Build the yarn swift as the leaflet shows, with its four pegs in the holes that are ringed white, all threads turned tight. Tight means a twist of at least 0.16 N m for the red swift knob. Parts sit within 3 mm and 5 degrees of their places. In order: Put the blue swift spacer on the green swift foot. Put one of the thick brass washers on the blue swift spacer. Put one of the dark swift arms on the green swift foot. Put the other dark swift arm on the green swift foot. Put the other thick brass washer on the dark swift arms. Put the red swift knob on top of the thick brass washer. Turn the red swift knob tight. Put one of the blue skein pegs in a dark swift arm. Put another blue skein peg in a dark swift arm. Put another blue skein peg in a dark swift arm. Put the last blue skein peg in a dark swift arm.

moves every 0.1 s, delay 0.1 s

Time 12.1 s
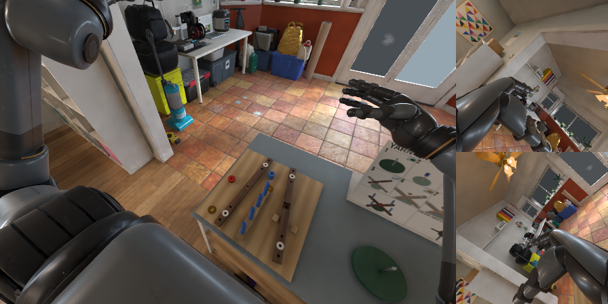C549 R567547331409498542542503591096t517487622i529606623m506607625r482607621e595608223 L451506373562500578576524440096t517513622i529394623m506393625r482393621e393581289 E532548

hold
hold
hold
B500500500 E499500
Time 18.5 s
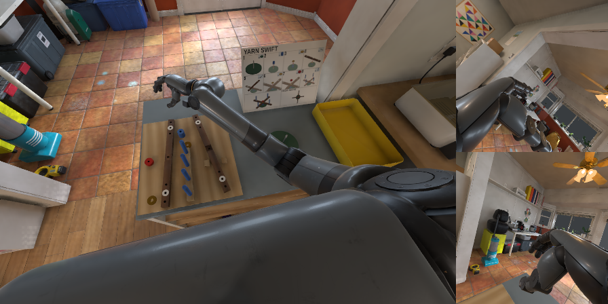C562 R439623372434575492444457571053t517512624i527582625m506582625r487540567e548607297 L364502300489500599596524511096t517513622i529394623m506393625r482393621e383576200 E487562

R527551499467506501500e514500501
R527543500473506501500e513500501
R524534500479506501500e511499500
R520526500484505500500e509499500
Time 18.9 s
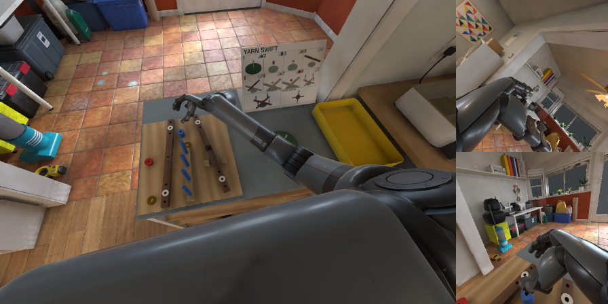C562 R450642371431565469452490587053t517512624i527582625m506582625r487540567e553607297 L364502300489500599596524511096t517513622i529394623m506393625r482393621e383576200 E487562

R514517500489504500500e506500500
R508509500494502500500
hold
R500500500499500499500
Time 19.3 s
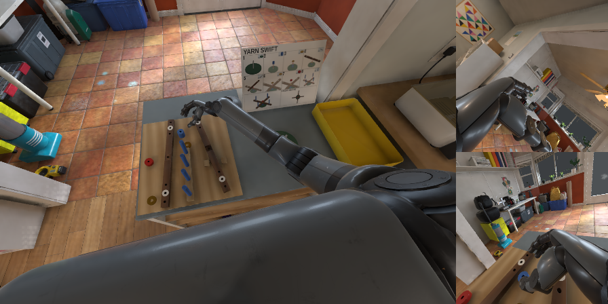C562 R454646371429561464455500589053t517512624i527582625m506582625r487540567e555607297 L364502300489500599596524511096t517513622i529394623m506393625r482393621e383576199 E487562

hold
R500500500500500500500
R500501500t500503500i500497500m500497500
R499504500t500505500i500495500m500495500
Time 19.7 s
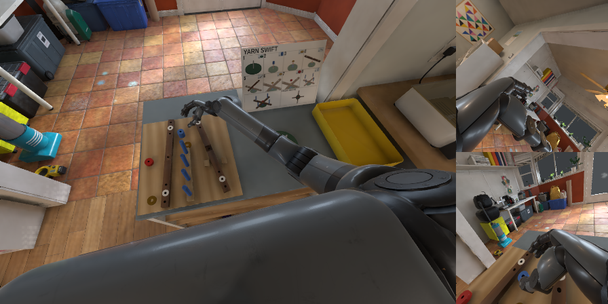C562 R454647371430562464455500589052t517513624i527581625m506581625r487540567e555607297 L364502300489500599596524511096t517513622i529394623m506393625r482393621e383576200 E487562

R497510499m500495500
R494519498t500501500i500499500m500499500
R492526498t500507499i500497499m500497499r500500499
R487529496t500502500i500498500m500499500r500499500e485498503
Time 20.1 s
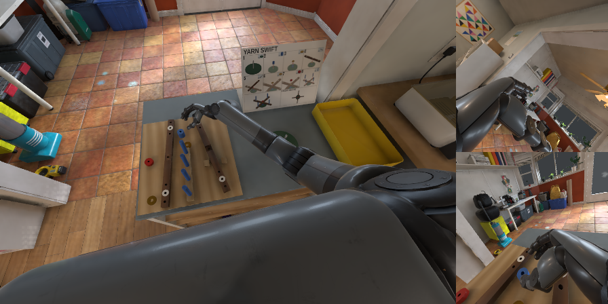C562 R452652370430561464455500589044t517516624i526578625m506577625r487540567e552607297 L364502300489500599596524511096t517513622i529394623m506393625r482393621e383576200 E487562

R484529494501500500500t500504500i500497500m500497500r500500499e485495506
R484524492t500508499i500495500m500494499r500500497e485495505
R486517493t500502500i500498500m500497500r500500501e486497501
R490511495t500503500i500495500m500496500r500500501
